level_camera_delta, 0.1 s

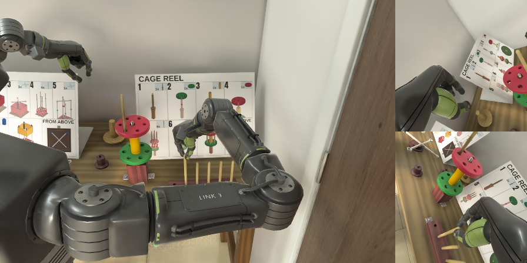R -31 674 786, 0 100 0, -69 0 72, 0, tips 15 38 124, 16 56 125, 7 44 68, -10 41 60, -22 40 55. L -332 488 923, 22 96 19, -73 29 -62, 7, tips 15 -31 125, 15 -62 125, 6 -44 74, -10 -40 66, -21 -39 60. Base. Camera 836, 1 60 80, 100 -1 0

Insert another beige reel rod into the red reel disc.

R492460507499492500501t501506498i501495498m500500499r500500500l500500500 L500500500500500500501t500500500i500500500m500500500l500500500 B500500500
